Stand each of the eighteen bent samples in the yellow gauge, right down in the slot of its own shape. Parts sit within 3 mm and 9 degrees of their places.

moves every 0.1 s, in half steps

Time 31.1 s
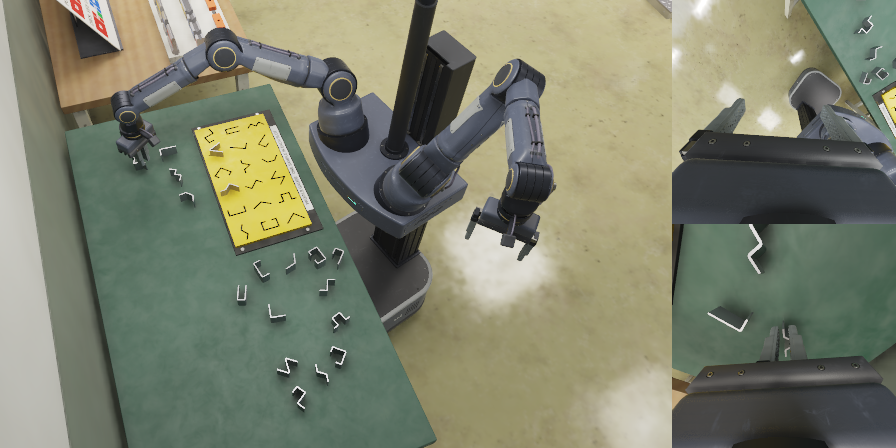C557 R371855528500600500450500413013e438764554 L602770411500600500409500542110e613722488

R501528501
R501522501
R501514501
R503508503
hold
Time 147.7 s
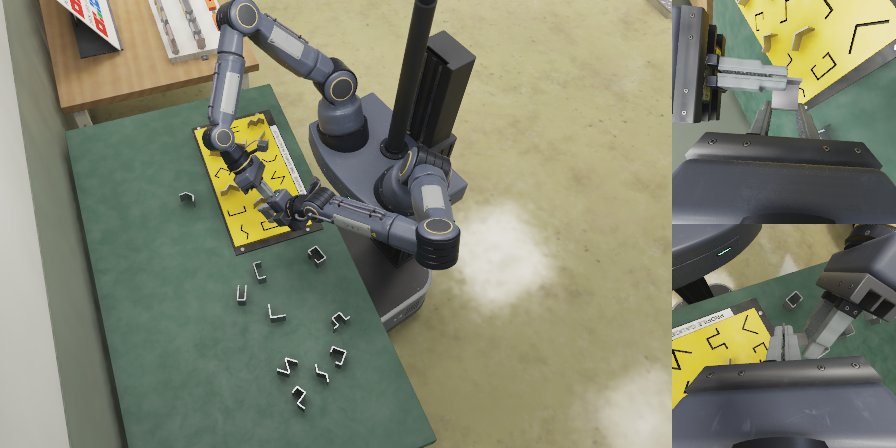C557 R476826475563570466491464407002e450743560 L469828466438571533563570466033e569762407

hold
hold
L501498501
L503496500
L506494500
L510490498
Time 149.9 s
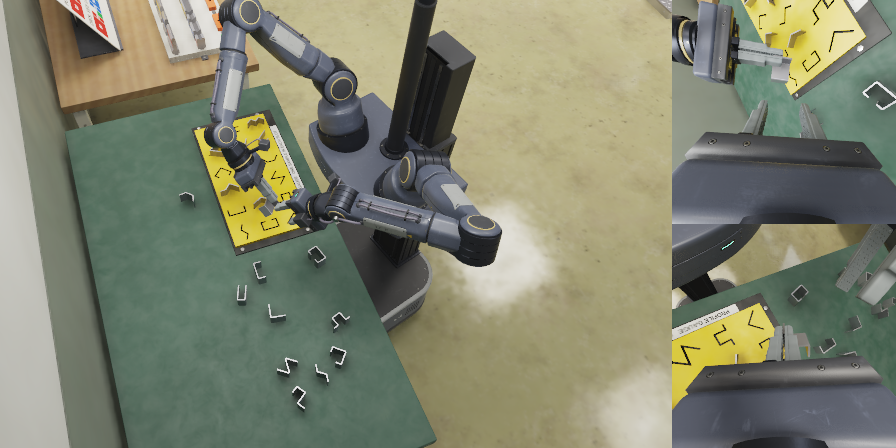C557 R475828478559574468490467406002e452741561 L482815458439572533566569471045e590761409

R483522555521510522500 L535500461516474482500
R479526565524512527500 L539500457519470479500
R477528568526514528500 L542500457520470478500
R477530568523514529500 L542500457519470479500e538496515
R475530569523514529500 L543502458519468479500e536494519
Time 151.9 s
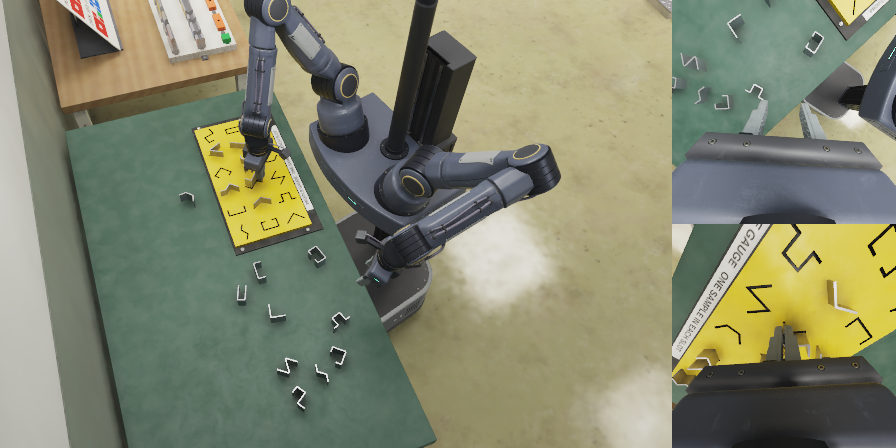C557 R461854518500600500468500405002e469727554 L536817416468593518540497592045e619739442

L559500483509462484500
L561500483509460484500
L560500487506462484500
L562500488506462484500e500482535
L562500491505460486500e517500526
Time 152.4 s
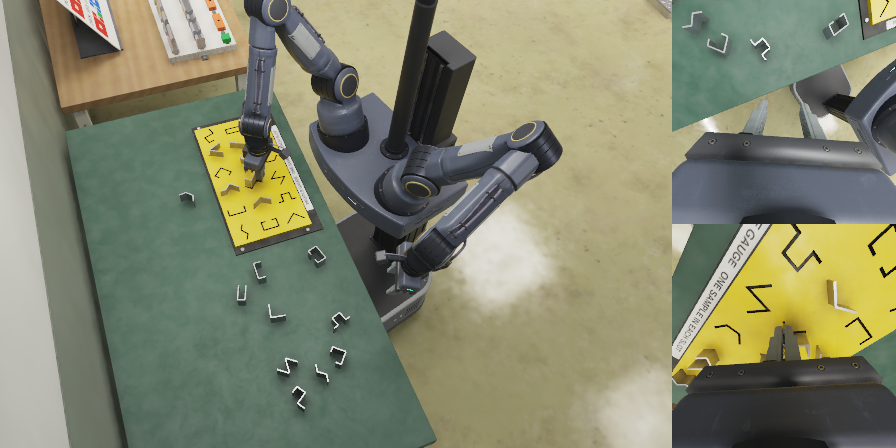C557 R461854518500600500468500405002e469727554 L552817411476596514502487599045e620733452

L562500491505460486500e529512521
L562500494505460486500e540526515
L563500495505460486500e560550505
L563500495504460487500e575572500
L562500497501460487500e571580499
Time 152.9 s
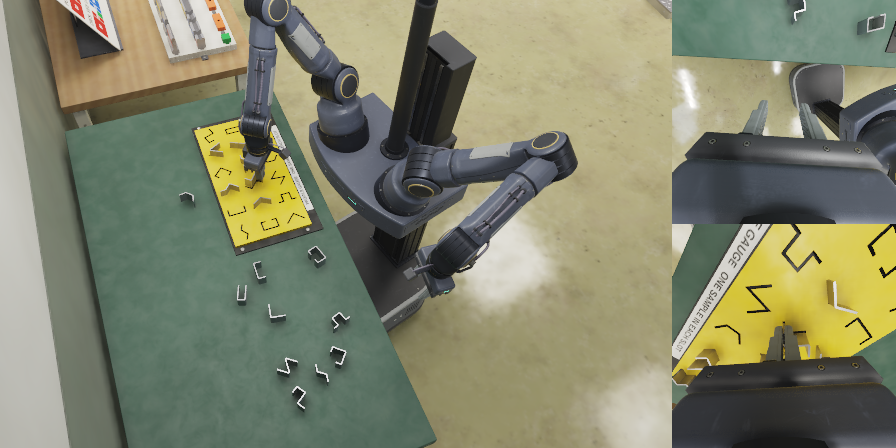C557 R461854518500600500468500405002e469727554 L569817408483598509463485592045e634744455

L562498502501460487500e565584502
L561498504501460487500e555582501
L561500504501460487500e548582503
L561500504499460489500e541582505
L561500507499460489500e534580507
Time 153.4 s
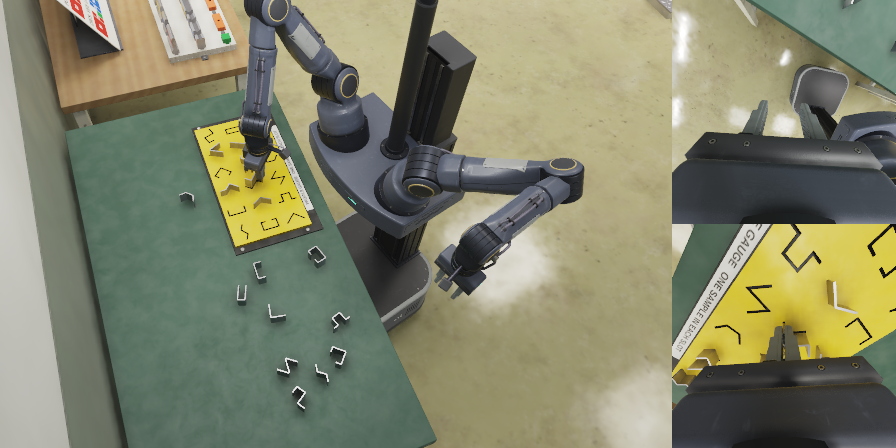C557 R461854518500600500468500405002e469727554 L585817408491599504432490573045e649767457

L557500508499462489500e527574506
L551500509498464490500e520568505
L546500509498470490500e516556506
L537500509498476493500e510542507
L526498507498482496500e506532503
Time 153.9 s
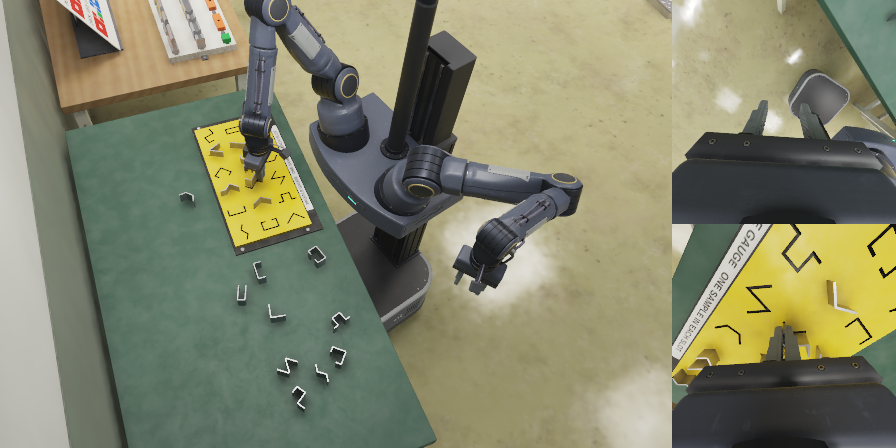C557 R461854518500600500468500405002e469727554 L599817410498600501412498548045e655784459

L517498505500488497500e504522501
L510498504500494497500e501508501
L506498503500496497500e500500500
Le501500501
hold
hold
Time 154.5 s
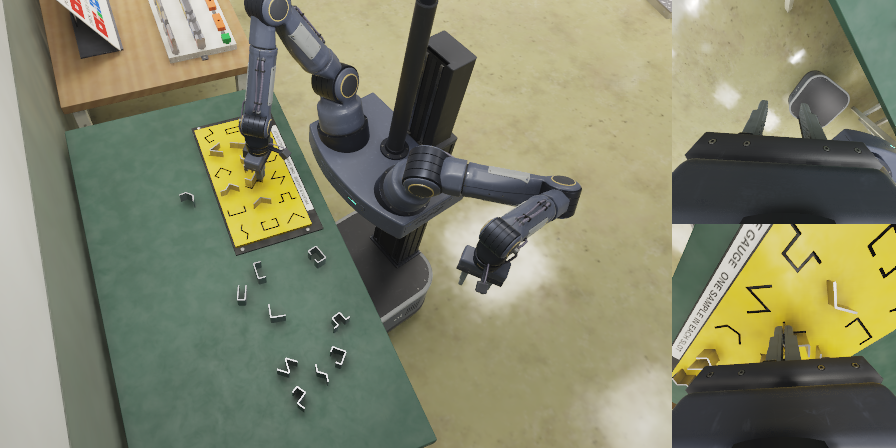C557 R461854518500600500468500405002e469727554 L602817410500600500409500542045e655787459

hold
hold
hold
L499498504
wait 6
R500502503
R499504501499500499500
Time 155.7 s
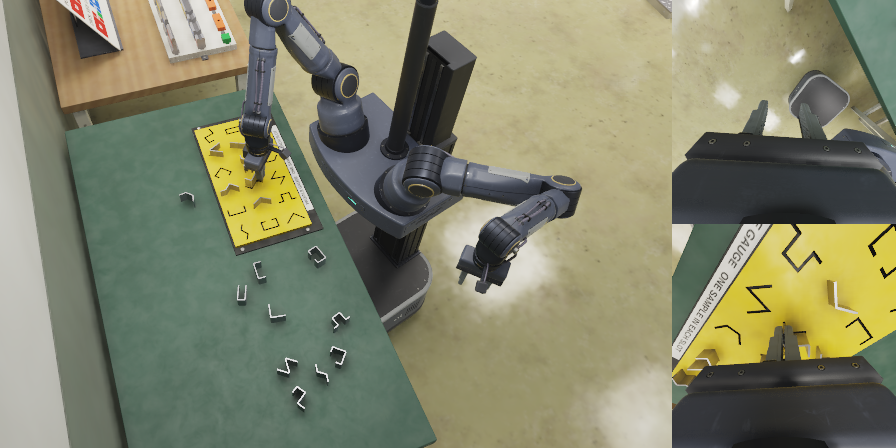C557 R461855518500600500468500405002e469727554 L601817410500600501409500542045e655786459

R499506501
R499508501
R500510503
R500510503
R500510503
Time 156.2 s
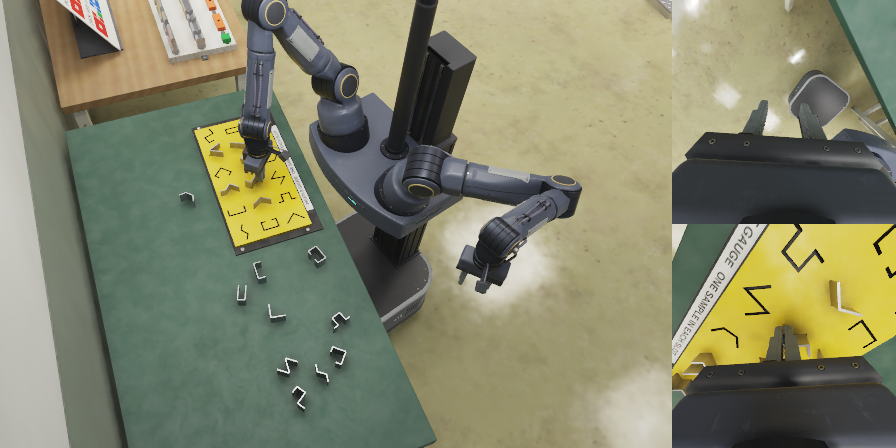C557 R461857518501600500468500405002e468728552 L601817410500600501409500542045e655786459

R501510501
R501508501
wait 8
R499500501500500500511
hold
hold
hold
hold
hold
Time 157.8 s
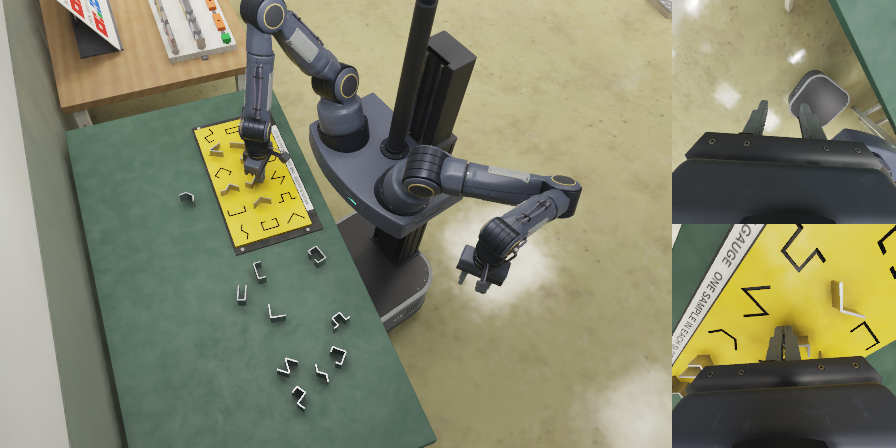C557 R461859518500600500468500405002e467729550 L601817410500600501409500542045e655786459

hold
R501500501
hold
hold
R500492503
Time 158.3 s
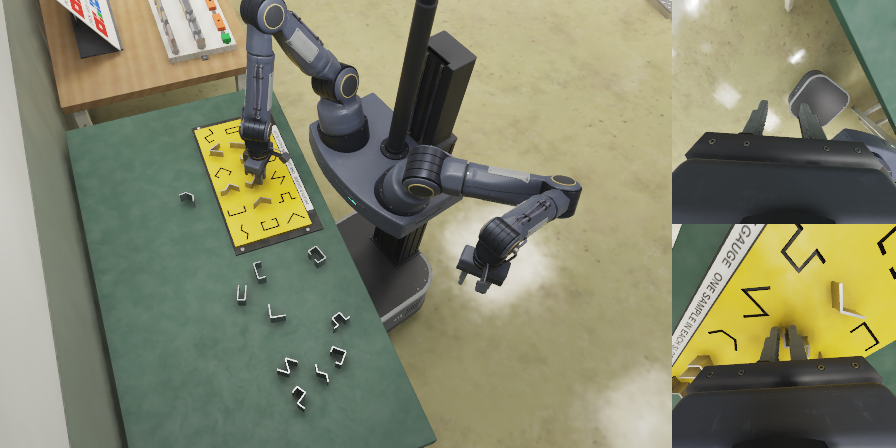C557 R461859518500600500468500405013e467729550 L601817410500600501409500542045e655786459

R500482503
R500468503
R500454503
R500454503
R499464501
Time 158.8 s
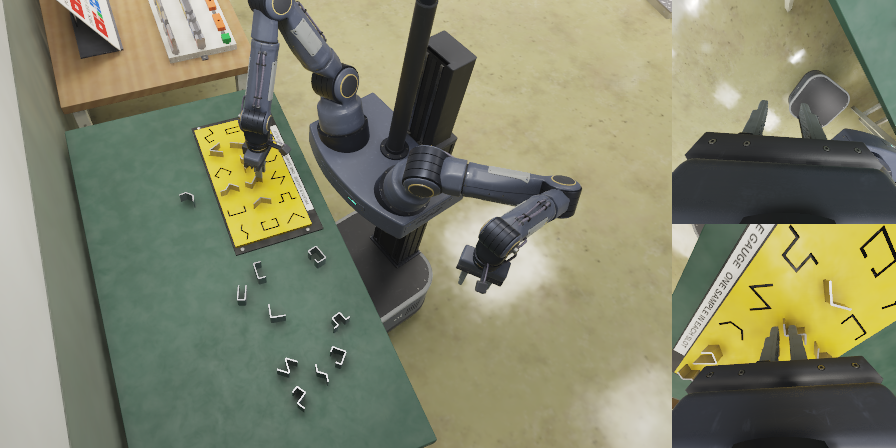C557 R461849518500600500468500405013e472725559 L601817410500600501409500542045e655786459

R499478501
hold
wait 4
R499500501
hold
R499500501
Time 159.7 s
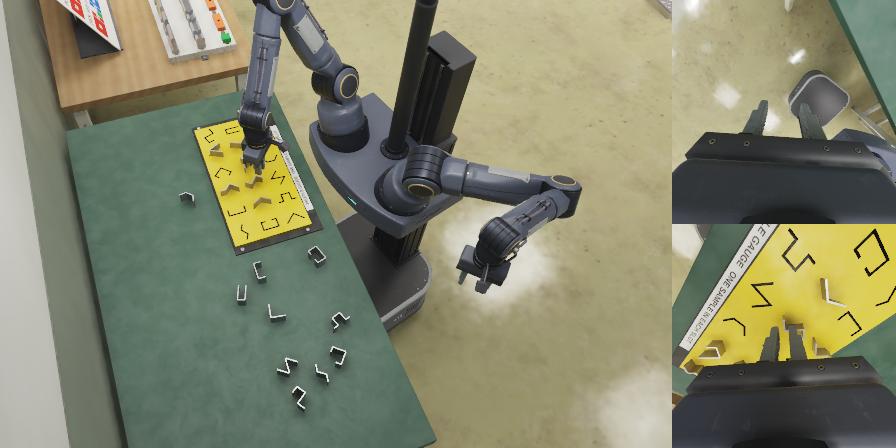C557 R461847518500600500468500405013e473724561 L601817410500600501409500542045e655786459

hold
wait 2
B502506500
B505516500
B508527500
B510537500
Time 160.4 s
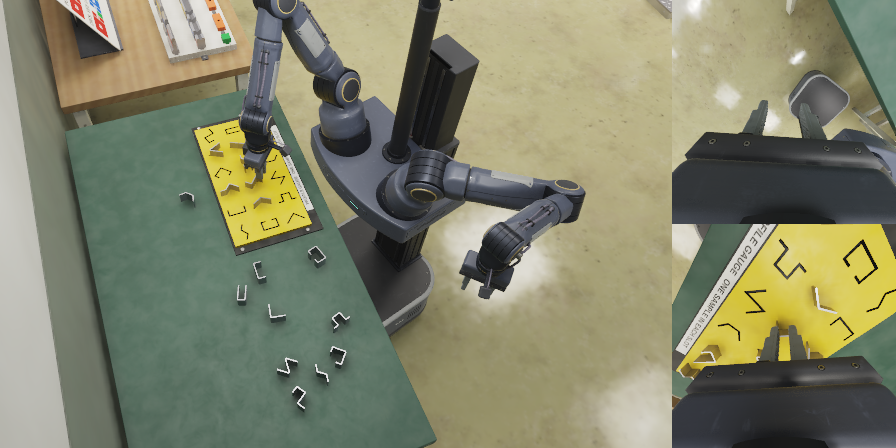C557 R463847512500600499468500405013e475724555 L603817405500600500409500542045e658786453

B513546500
B515552500
B517558501
B517560501
B518562500
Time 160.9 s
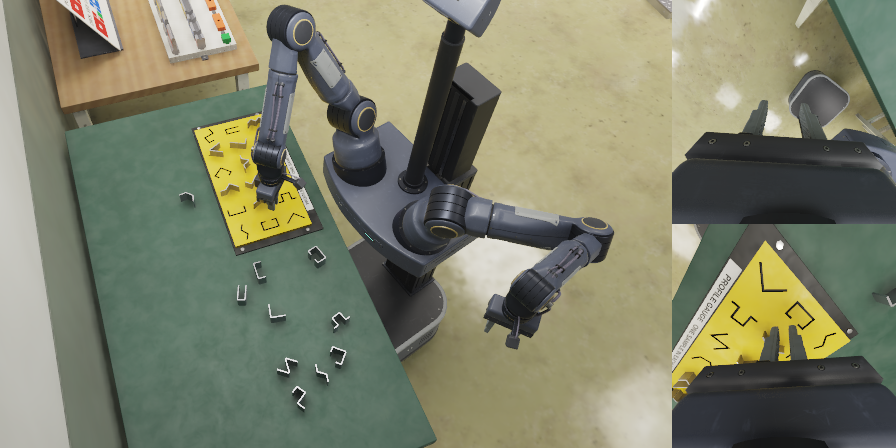C557 R474847483500600500468500405013e486724526 L615817376500600500409500541045e668786425

B518561500
B516556500
B515552500
B513545500
B510536501
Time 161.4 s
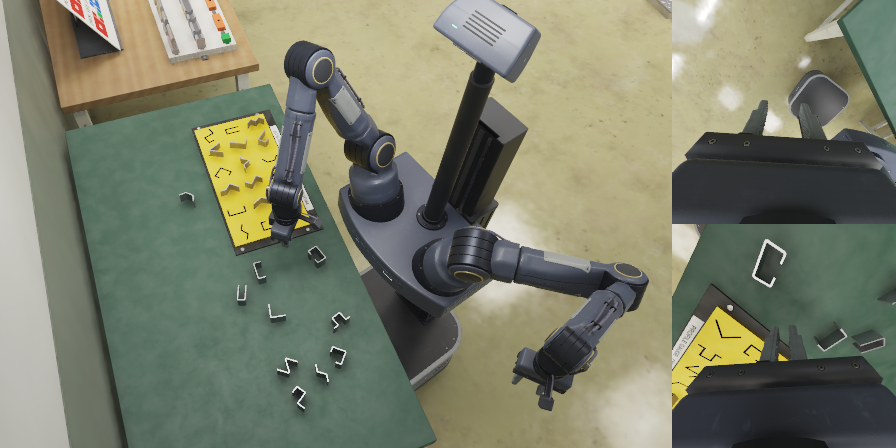C557 R485847453500600500468500405013e497724497 L626818346500600501409499541045e679786396

B507527501
B504515500
hold
hold
hold
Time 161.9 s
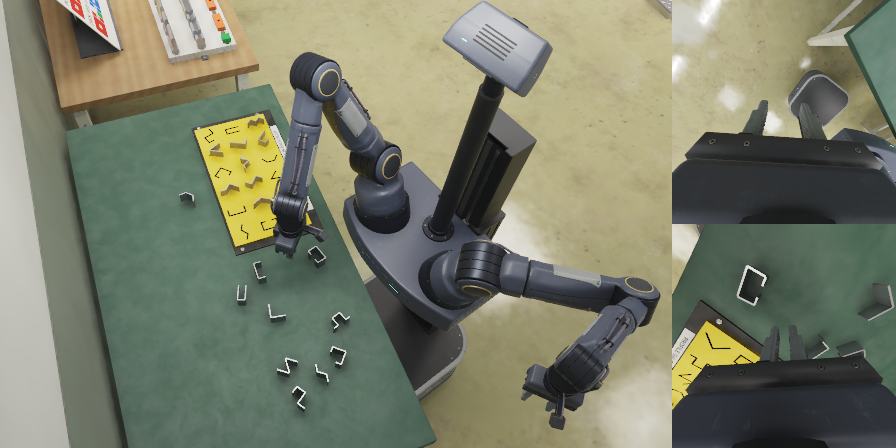C557 R488847446500600500468500405013e500724490 L629817339500600501409500541045e682786388

hold
hold
hold
hold
R504500498500502500526
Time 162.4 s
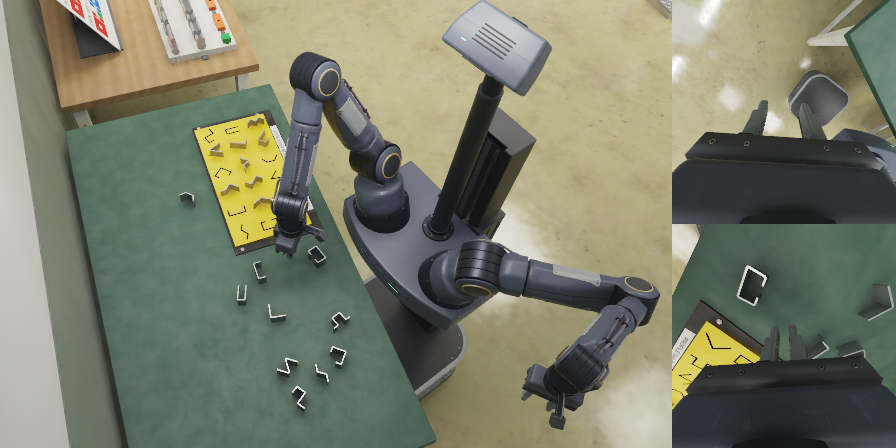C557 R488847446500600500468500405013e500724489 L629817339500600501409500541045e682786388

R508500491500504500500
R520500475500510500500
R536500457500518500500
R552498439500524500500
R561498426500528500500
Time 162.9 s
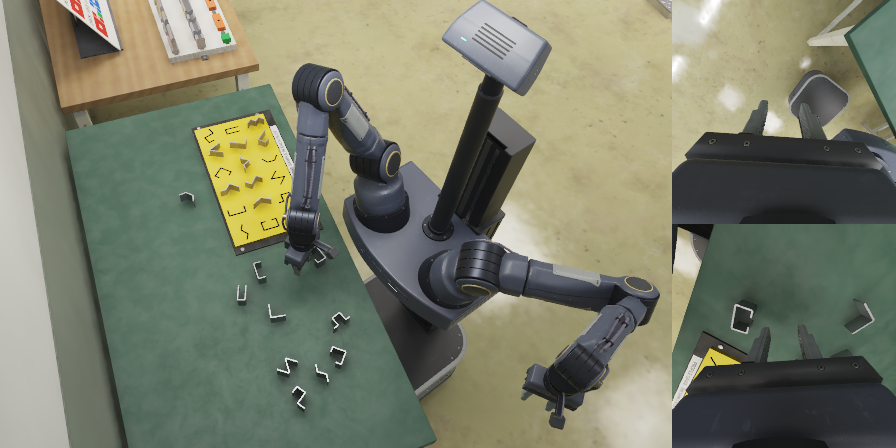C557 R495847437500600500457500410039e502724481 L629817339500600500409500541045e682786388

R566500420500532500500
R565500419500532500500
R564500423500530500500
R560500427499528499500
R552498436497524500500
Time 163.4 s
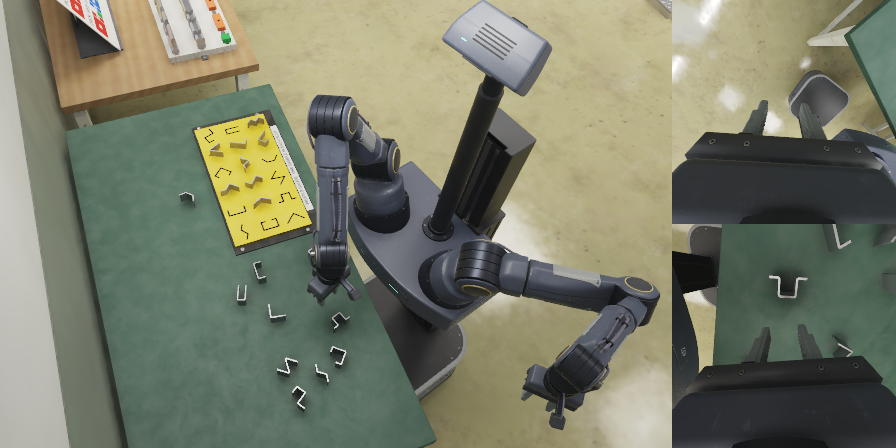C557 R514847413500600500431500428039e510726461 L629817339500600501409500541045e682786388

R541500451500520500500
R532508464500516500500
R521516476499510499500
R513520485499506499500
R507522493
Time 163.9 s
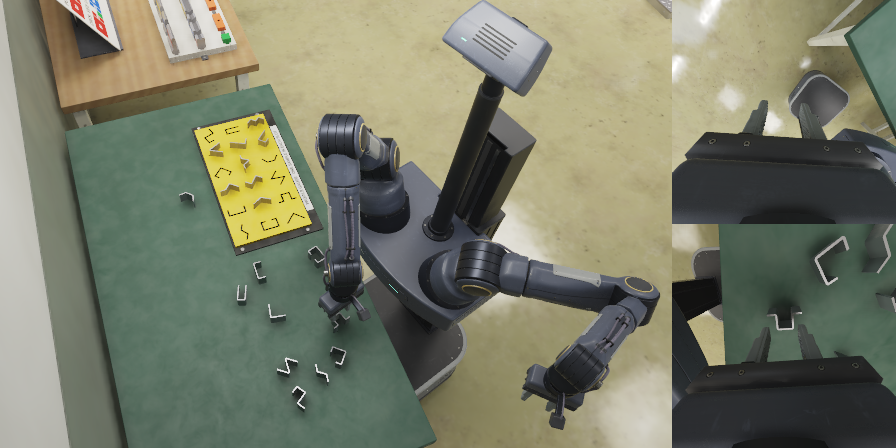C557 R521850404500600501423500436039e515729451 L629817339500600501409500541045e682786388

R501518499
R500510500
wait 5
R500498503
hold
hold
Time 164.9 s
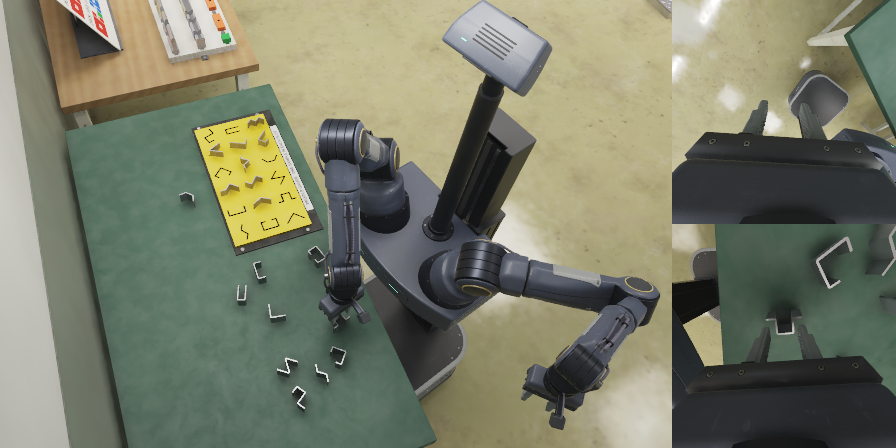C557 R521853404500600500423500436039e515730449 L629817339500600501409500541045e682786388

R500508503499502501500
R500518503
R500526503
R500528503
R500524503
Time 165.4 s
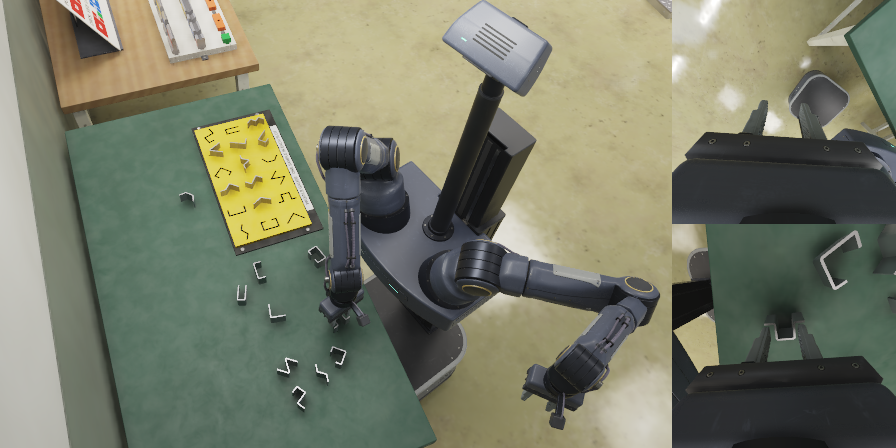C557 R521857404499600500423500437039e515733445 L629817339500600501409500541045e682786388

R500516503
hold
hold
R500500503500500500461
hold
hold
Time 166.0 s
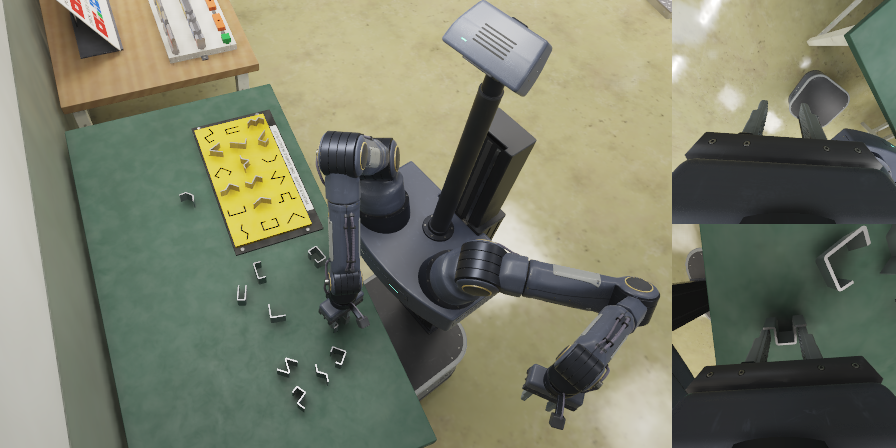C557 R521860404500600500423500437034e515734444 L629817339500600501409500541045e682786388

hold
hold
hold
R499496501
R499488501
R500474503
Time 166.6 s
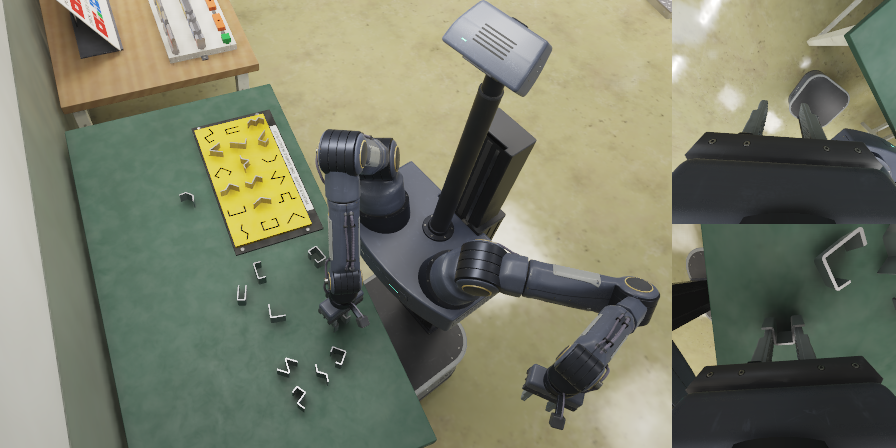C557 R521859404500600500423500437028e515734444 L629817339500600501409500541045e682786388

R499456504
R496444507
R484446521500502500500
R468452539500504500500
R454470558500506500500
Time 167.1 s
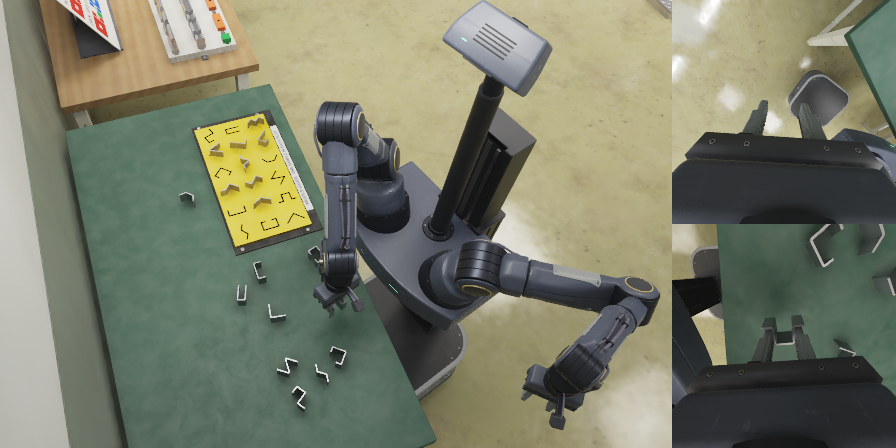C557 R516845410500600500421499438028e514726457 L629817339500600501409500541045e682786388

R442486574500508500500
R438496584500508500500e481484561
R438498590500508500500e484486563
R443500591500508500500e485488565
R446500594500508500500
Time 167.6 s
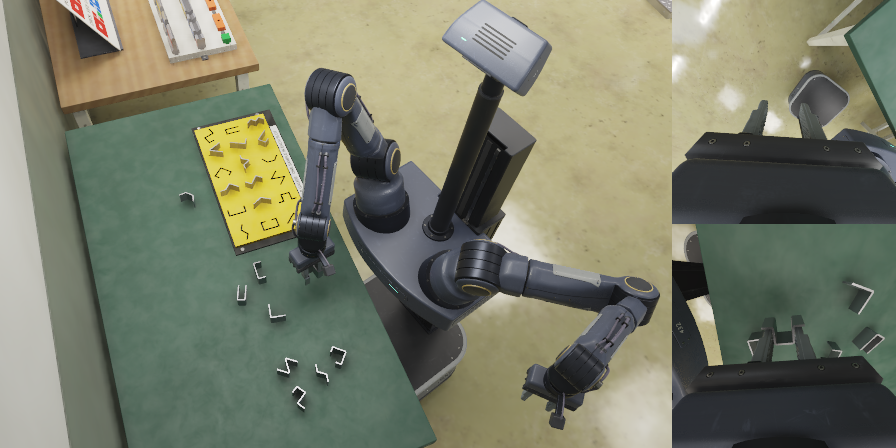C557 R500845434500600499417500444028e508722475 L629817339500600501409500541045e682786388

R449498599501508501500
R453498600501508501500
R457500601500510500500
R459500603501510499500
R463498604501508501500
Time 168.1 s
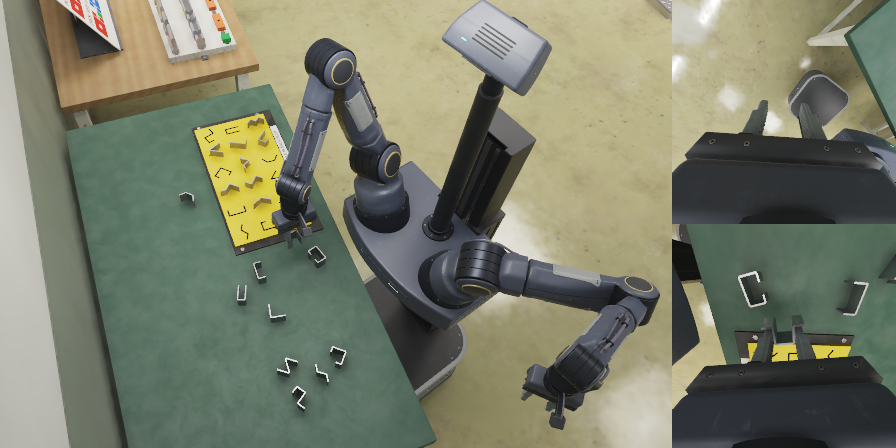C557 R488845461500600500412500452028e508720495 L629817339500600501409500541045e682786388

R469498604501508501500
R473500608500508500500
R477500606500508500500
R481498602501508501500
R485500597503508500500
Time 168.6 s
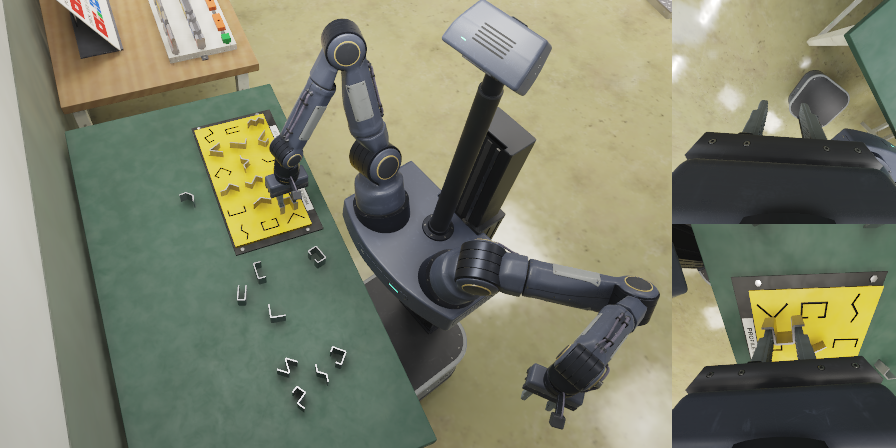C557 R483845487500600499409499458028e515719511 L629817340500600501409500541045e682786388

R489502584501508499500
R491508570500506500500
R494518551501504501500
R496530537
R497534521
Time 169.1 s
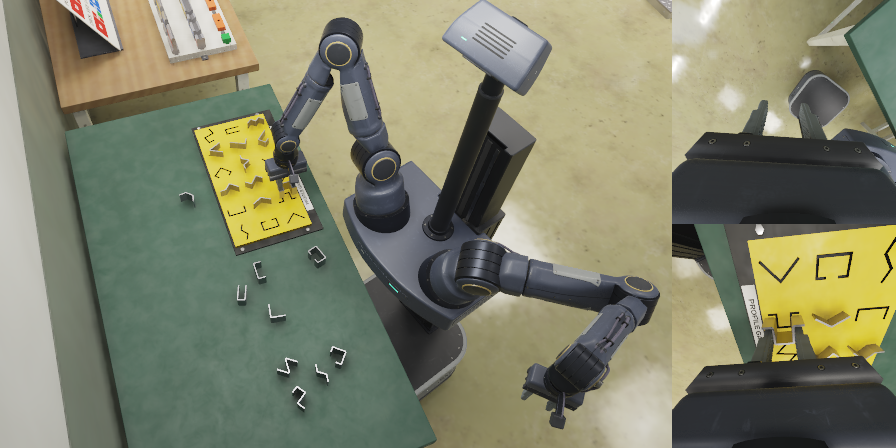C557 R481850504500600500407500462028e514720512 L629817340500600501409500541045e682786388

R498532511500502500500
R499524504
R500514503
hold
hold
hold
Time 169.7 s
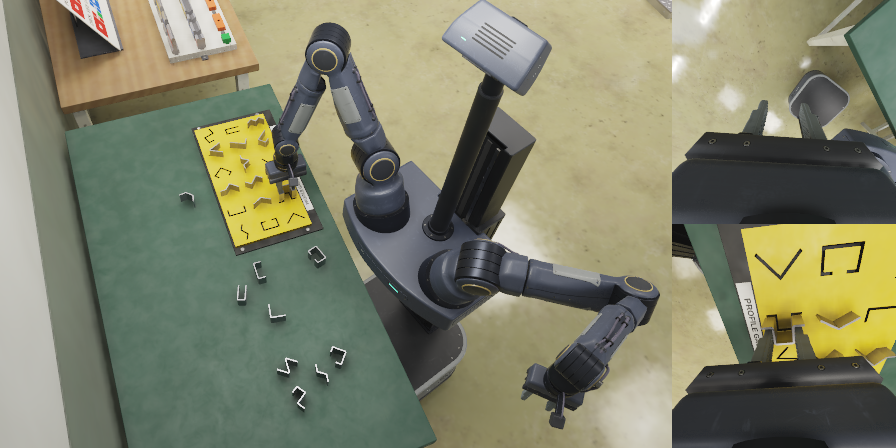C557 R481854505500600500407500463028e507722510 L629817339500600500409500541045e682786388

hold
hold
R499500499
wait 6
R500502500
R500504500
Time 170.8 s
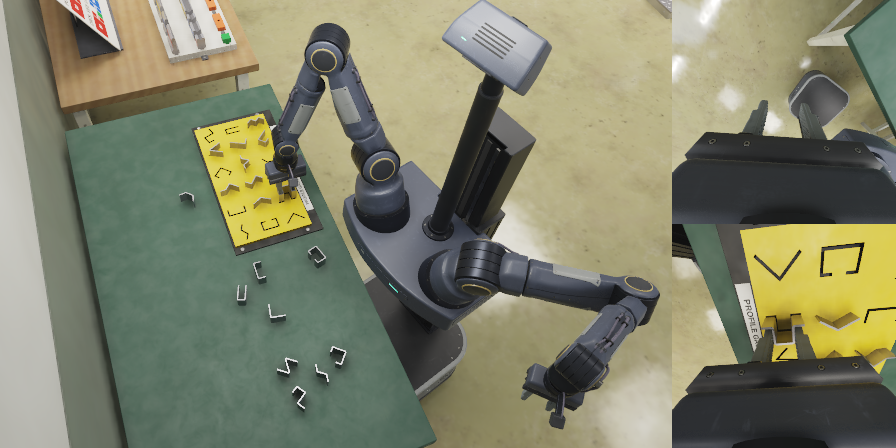C557 R481855505500600500407500463028e506722510 L629817340500600500409500541045e682786388

R500506500
R500508500
R500510500
R500510503
R501512501
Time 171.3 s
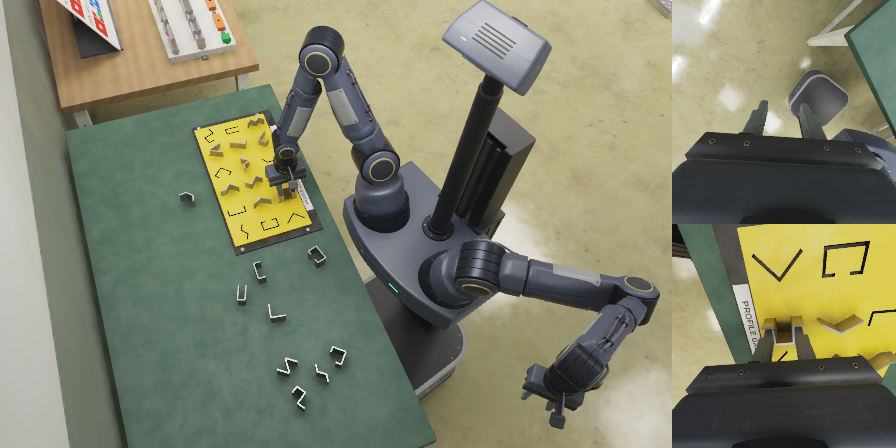C557 R481857505500600500407500463028e503724509 L629817339500600500409500541045e682786388

R500510500
R500506500
hold
hold
R499502501500500500511
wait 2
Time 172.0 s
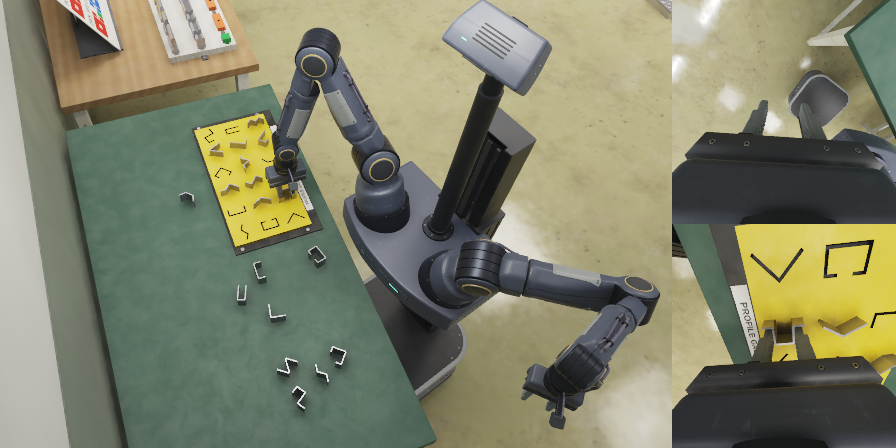C557 R481859505500600500407500463028e501725509 L629817339500600501409500541045e682786388

hold
hold
hold
R501496501
R501488501
R501476499
